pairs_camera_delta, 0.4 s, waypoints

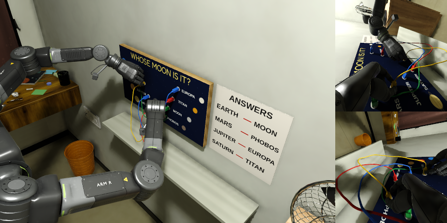R -30 24 1200, 49 32 81, -70 -40 59, 2, tips 16 34 124, 16 59 125, 7 43 67, -10 41 60, -21 40 55. L -126 -132 1213, 51 34 79, -67 -42 61, 2, tips 16 -34 124, 16 -59 125, 7 -43 67, -10 -42 59, -21 -41 54. Base. Camera 1695, 0 -82 -57

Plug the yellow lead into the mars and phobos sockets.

R: position x=-9 y=+7 z=-10 rotation rx=-0.1 ry=+0.1 rz=+0.0 grip=+13 thumb thumb_x=-1 thumb_y=-9 thumb_z=+1 index index_x=-1 index_y=+7 index_z=+0 middle middle_x=+0 middle_y=+1 middle_z=+4 ring ring_x=+0 ring_y=+0 ring_z=+4 little little_x=+0 little_y=+0 little_z=+3 | L: position x=-12 y=+4 z=-6 rotation rx=+0.0 ry=-0.2 rz=+0.0 grip=+13 thumb thumb_x=-1 thumb_y=+8 thumb_z=+1 index index_x=-1 index_y=-7 index_z=+0 middle middle_x=+0 middle_y=-1 middle_z=+4 ring ring_x=+0 ring_y=+1 ring_z=+6 little little_x=+0 little_y=+1 little_z=+4 | base forward=+0 left=+0 turn_left=+0.0
